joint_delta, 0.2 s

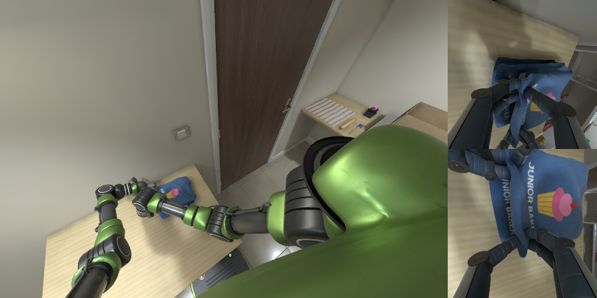R joints -43 22 70 11 -71 125, 504 127 965, 18 -32 -93, 1 -95 32, 4, tips 0 -9 143, 12 11 146, -12 12 146. L joints 9 30 45 68 -90 78, 618 135 965, -4 -49 -87, 11 -87 48, 2, tips 0 10 144, 12 -9 145, -12 -9 146. Torso joints 817. Base. Camera 101 -37 1817, 54 -32 -78, -50 -86 0

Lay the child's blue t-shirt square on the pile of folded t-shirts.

R485517463479513516496t500511495i500490496m500490496 L515516455511492467498t500487494i500508497m500510495 B500500500
